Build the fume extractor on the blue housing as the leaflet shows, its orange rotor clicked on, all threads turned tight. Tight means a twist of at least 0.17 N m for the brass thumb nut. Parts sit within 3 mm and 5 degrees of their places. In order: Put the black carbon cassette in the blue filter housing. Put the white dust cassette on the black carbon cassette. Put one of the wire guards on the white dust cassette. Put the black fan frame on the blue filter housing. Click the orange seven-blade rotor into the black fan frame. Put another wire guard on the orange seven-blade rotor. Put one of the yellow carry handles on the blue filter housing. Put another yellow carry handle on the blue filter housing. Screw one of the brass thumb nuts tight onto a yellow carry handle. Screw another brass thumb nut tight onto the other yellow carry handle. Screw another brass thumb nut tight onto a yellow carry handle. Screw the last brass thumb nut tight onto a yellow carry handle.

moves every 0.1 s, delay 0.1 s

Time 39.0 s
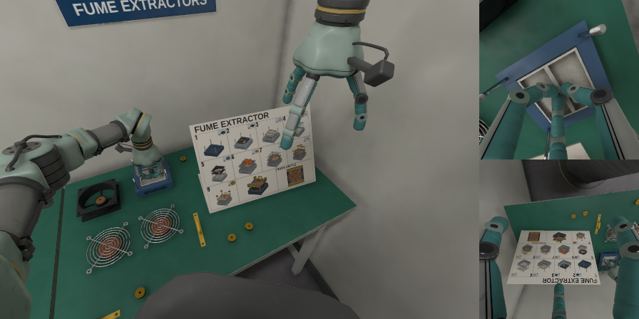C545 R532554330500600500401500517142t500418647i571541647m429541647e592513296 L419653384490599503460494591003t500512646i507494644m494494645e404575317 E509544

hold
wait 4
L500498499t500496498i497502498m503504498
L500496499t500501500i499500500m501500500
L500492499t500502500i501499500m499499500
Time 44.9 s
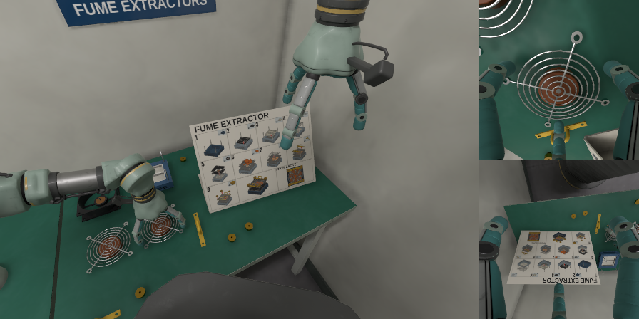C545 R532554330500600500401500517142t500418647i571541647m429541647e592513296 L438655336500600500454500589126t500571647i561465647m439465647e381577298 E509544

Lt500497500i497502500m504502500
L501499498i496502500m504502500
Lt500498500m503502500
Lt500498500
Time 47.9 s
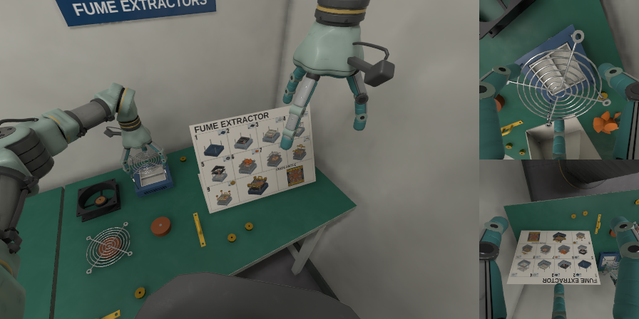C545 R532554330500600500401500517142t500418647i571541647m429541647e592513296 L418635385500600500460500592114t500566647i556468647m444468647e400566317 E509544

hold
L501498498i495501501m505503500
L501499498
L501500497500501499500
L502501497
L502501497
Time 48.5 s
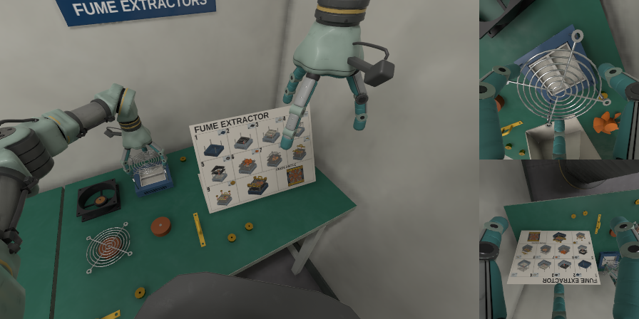C545 R532554330500600500401500517142t500418647i571541647m429541647e592513296 L418636385501600500461500592114t500566647i556467647m444469647e400566317 E509544

L502502498
L501503498
L501504498
L501506498
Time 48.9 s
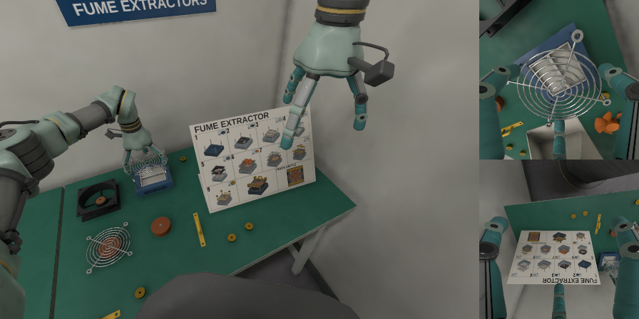C545 R532554330500600500401500517142t500418647i571541647m429541647e592513296 L419637385501600500461500592114t500566647i556467647m444469647e400567317 E509544

L501510498
L501516498
L501520498
L501521499i495503500m505501500
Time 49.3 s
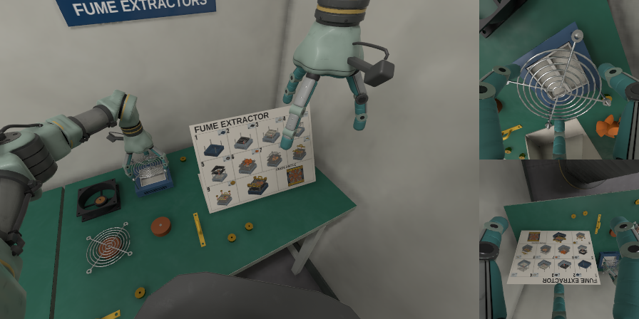C545 R532554330500600500401500517142t500418647i571541647m429541647e592513296 L419641385501600500461500592114t500566647i556467647m444469647e401570317 E509544

L501519499
L501516499
L501511498
hold
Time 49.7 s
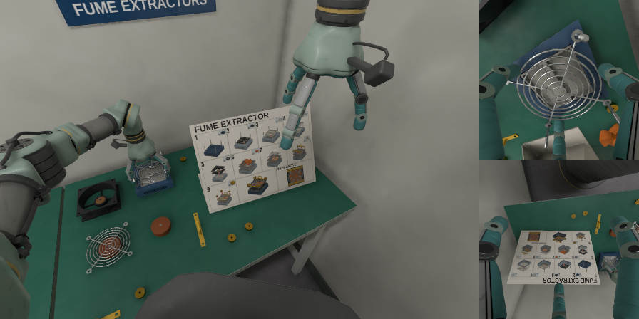C545 R532554330500600500401500517142t500418647i571541647m429541647e592513296 L419649385501600500461500592114t500566647i556468646m445468646e403574317 E509544

hold
hold
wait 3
L501498497
hold
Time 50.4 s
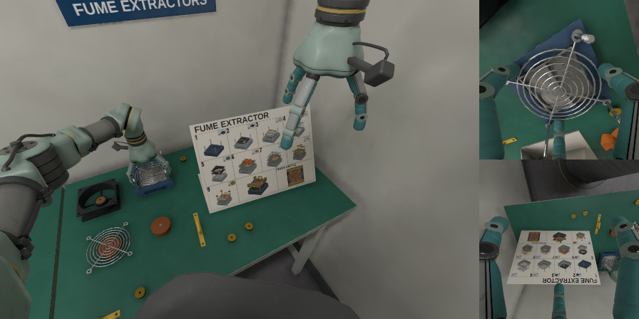C545 R532554330500600500401500517142t500418647i571541647m429541647e592513296 L419650385501600500461500592114t500566647i556468646m445468646e403574317 E509544

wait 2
L501497498t500498500i496502501m503501501
L501496498t500499500i499501500m501500500
Lt500501500i501500500m499500500
L501496498t500502500i502499500m498499500
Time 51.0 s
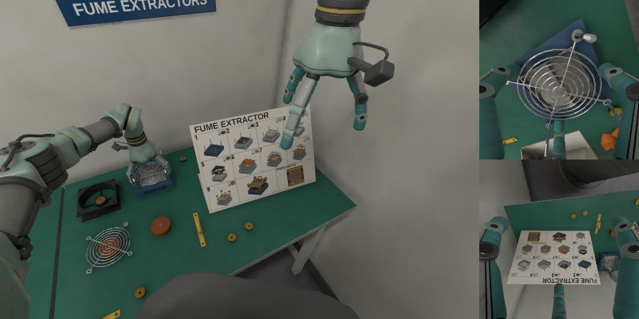C545 R532554330500600500401500517142t500418647i571541647m429541647e592513296 L419649385501600500461500592115t500567647i557468646m444468646e403574317 E509544

L501493498t500504500i503498500m497498500
L501489498t500504500i504497500m496497500
L500483499t500505500i505497500m493496500
L500477499m495497500
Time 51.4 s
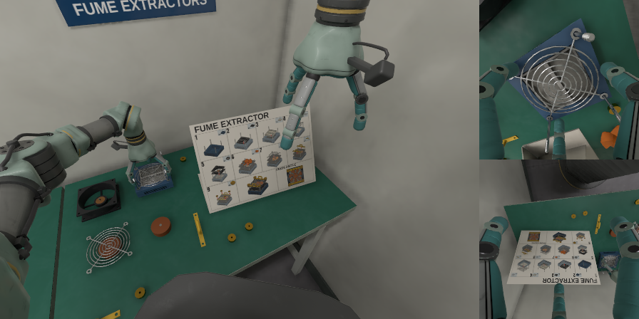C545 R532554330500600500401500517142t500418647i571541647m429541647e592513296 L419647385501600500461500592123t500571647i560466647m441466646e402572317 E509544

L500471498
L501467498i501499500
L502469498
L501475498
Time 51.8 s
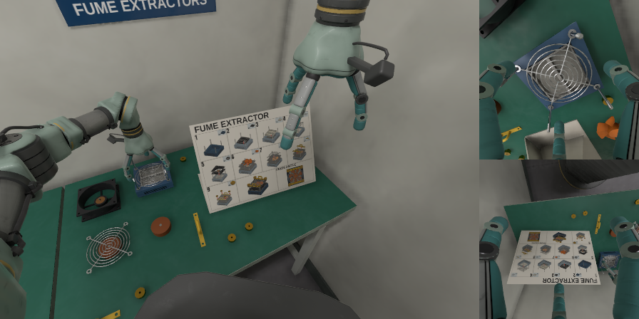C545 R532554330500600500401500517142t500418647i571541647m429541647e592513296 L419638385501600500461500592130t500573647i563464647m437464646e400567317 E509544

L501485498
hold
hold
hold
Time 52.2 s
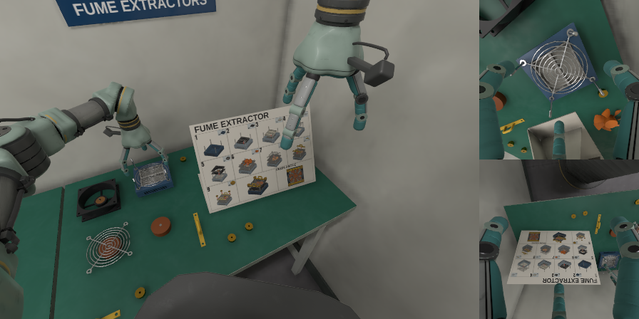C545 R532554330500600500401500517142t500418647i571541647m429541647e592513296 L419634385501600500461500592130t500574647i563463647m437464646e399565317 E509544

L499495498t500495500i496502500m504502500
L497492496500502500500t500487500i489506500m511506500
L491489492500505500500m511506500
L485490488500509500500t500491500i490506500m511506500
L476491484500513500500t500496500i490506500m511506500
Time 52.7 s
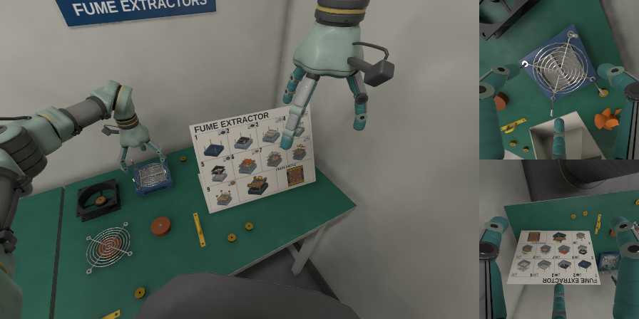C545 R532554330500600500401500517142t500418647i571541647m429541647e592513296 L417632383501600500464500593108t500562647i554469647m446469646e396564315 E509544

L469494480500516500500t500497500i489506500m511506500
L463498477500519500500t500495500i489506500m511506500
L459501474500521501500t500493500i490506500m511506500
L457505472500523501500t500491500i490506500m510506500
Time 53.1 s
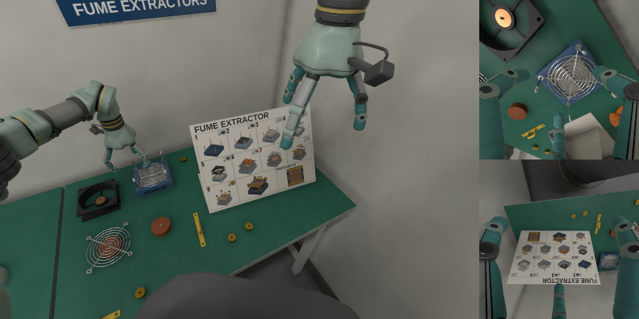C545 R532554330500600500401500517142t500418647i571541647m429541647e592513296 L406631377501600500483500599087t500557647i542475647m458476646e387562308 E509544

L457508472500523501500t500491500i490506500m510506500
L457511472500523500500t500491500i490506500m510506500
L459514474500522500500t500489500i491506500m505503500
L462518476500520500500t500488500i496503500m504503500
